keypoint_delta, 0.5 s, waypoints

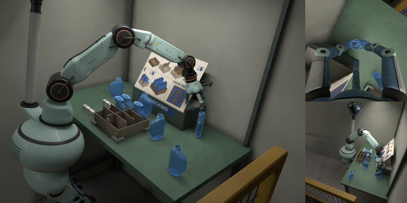R 313 636 1325, 40 91 -13, -69 21 -69, 48, tips 0 -32 147, 27 16 146, -28 16 146. Base. Camera 805, 4 43 90, 99 -10 0

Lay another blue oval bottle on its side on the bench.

R509523497505497505499500499t500500500i500500500m500500500 B500500500
